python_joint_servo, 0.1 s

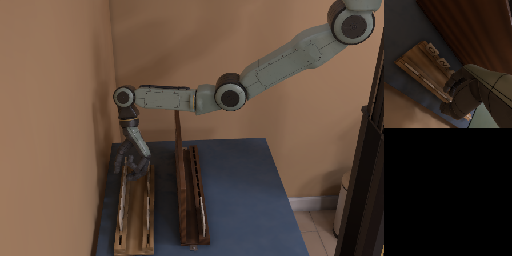R joints 10 48 43 19 -99 167, 759 -42 104, 53 33 -78, -84 13 -52, 27, tips 19 33 148, 31 79 150, 8 79 150, -13 48 80. Torso joints 765. Camera 616 1314 1060, -6 -86 -50, -100 6 0
arm.servo_j([0.172, 0.840, 0.745, 0.328, -1.726, 2.912])
arm.gripper.move(0.027)
arm.move_thumb(0.019, 0.033, 0.148)
arm.move_index(0.031, 0.079, 0.150)
arm.move_middle(0.008, 0.079, 0.150)
arm.move_ring(-0.013, 0.048, 0.080)
torso.move(0.765)

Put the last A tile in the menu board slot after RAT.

arm.servo_j([0.172, 0.840, 0.731, 0.327, -1.714, 2.906])
arm.move_thumb(0.019, 0.034, 0.148)
